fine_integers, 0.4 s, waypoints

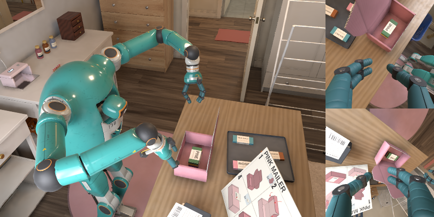R 490 -200 268, 24 47 -85, -56 78 28, 35, tips 0 -27 146, 12 25 147, -12 25 147. L 466 234 216, 16 -30 -94, -83 -56 4, 32, tips 0 24 145, 12 -24 147, -12 -24 146. Base. Camera 690 -886 1061, -26 74 -62, 95 31 -2
49012,-20038,26782,-7370,25994,5694,3460,0,-2659,14590,1151,2511,14654,-1152,2510,14654,46617,23385,21552,25750,-13633,4273,3157,0,2422,14506,1152,-2443,14664,-1152,-2447,14646,0,0,0

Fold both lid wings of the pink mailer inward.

53822,-14110,24976,-14766,22470,4745,3464,0,-2655,14596,1151,2467,14688,-1151,2467,14688,52378,21177,24117,22802,-16443,4881,3383,0,2609,14530,1151,-2524,14703,-1152,-2552,14661,2,10,-1
